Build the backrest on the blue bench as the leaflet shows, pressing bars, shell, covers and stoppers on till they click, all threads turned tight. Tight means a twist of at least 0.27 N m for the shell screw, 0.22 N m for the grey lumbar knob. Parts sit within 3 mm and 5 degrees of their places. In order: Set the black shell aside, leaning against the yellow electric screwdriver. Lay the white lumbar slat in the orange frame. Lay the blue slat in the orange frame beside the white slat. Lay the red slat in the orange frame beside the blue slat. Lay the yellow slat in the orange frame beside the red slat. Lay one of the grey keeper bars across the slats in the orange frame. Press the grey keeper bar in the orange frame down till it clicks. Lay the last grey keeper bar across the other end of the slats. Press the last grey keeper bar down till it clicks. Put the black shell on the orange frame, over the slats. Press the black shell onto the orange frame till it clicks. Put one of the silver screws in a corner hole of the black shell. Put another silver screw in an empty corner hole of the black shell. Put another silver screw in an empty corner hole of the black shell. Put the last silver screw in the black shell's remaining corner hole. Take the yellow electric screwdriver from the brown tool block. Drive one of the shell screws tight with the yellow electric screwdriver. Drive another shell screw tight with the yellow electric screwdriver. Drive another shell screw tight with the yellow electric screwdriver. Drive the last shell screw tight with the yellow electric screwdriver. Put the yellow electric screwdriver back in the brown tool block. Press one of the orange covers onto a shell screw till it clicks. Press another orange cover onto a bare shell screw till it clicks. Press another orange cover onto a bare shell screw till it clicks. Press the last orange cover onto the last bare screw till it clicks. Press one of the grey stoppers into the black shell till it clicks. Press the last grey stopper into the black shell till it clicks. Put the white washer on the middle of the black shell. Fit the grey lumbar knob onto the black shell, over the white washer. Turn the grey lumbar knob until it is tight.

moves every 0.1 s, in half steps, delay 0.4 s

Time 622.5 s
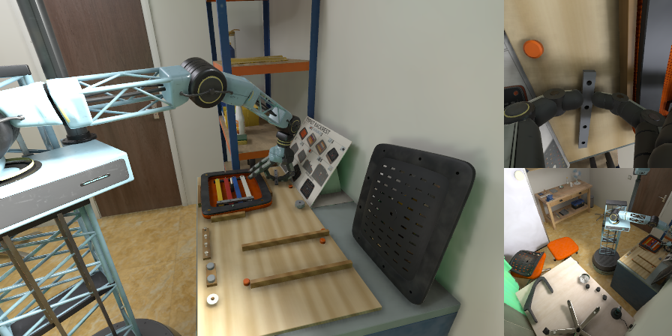C525 R521641515481598501402481503010t500482658i530625657m500515661r470625657e462518443

Ri500492506r500492506
Ri500492506
Ri500492505r500492506
R502498499499500498500i500493505
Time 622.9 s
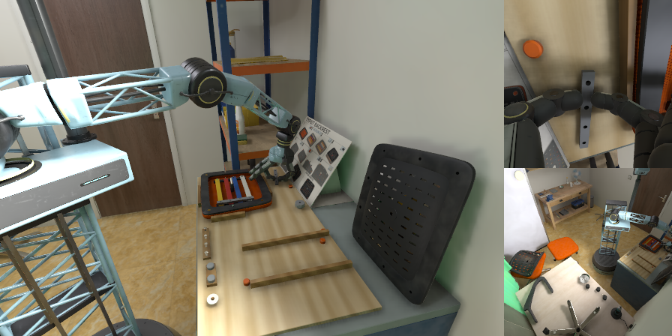C525 R521641515481598501402481503009t500481658i530619662m500514660r470620661e462518443

R502494499
R502488499i500495503r500492506
R502484499i500499501r500492506
R499470498499502498500
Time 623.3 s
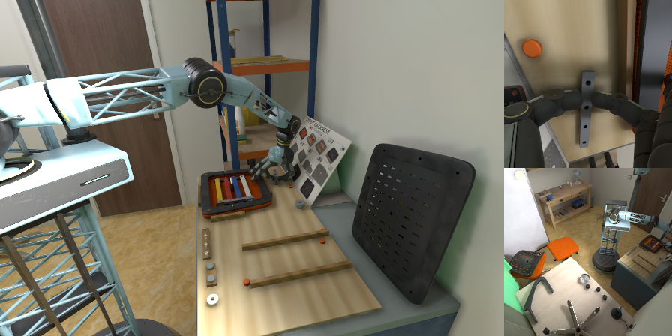C525 R521641515480598501402480503009t500481658i530609669m500514660r470618662e462518443

R491454501499506498500i500500499r500493505
R469448502499516498500i500504497r500496502e485418502
R436462501498532497500e478398506
R409478503495544496500i500498501r500499500e465392512
